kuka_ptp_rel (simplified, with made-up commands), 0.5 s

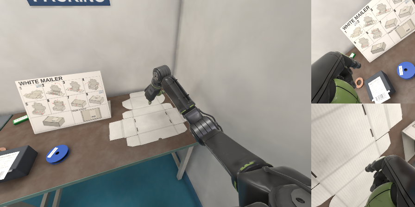R joints 58 14 -26 70 32 -93 -90, 658 -215 988, 54 -47 -70, -1 82 -57, 72, tips 15 -12 123, 16 106 124, 6 44 74, -10 40 66, -22 39 60. L joints 17 107 12 109 102 -77 23, 392 416 1223, 0 0 -100, -100 0 0, 72, tips 15 12 123, 16 -105 124, 6 -44 74, -10 -40 66, -22 -39 60. Torso joints 449. Base. Head -18 40. Camera 104 -25 1429, 73 -24 -64, -31 -95 0

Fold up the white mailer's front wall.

R: PTP_REL {A1 0.81, A2 3.78, A3 5.14, A4 -6.30, A5 17.03, A6 -4.33, A7 6.84}
R: GRIP(72.0)
L: PTP_REL {A1 -0.10, A2 0.12, A3 0.13, A4 -0.17, A5 0.15, A6 -0.01, A7 -0.11}
L: GRIP(71.4)
SET_torso({t1 -1.0})
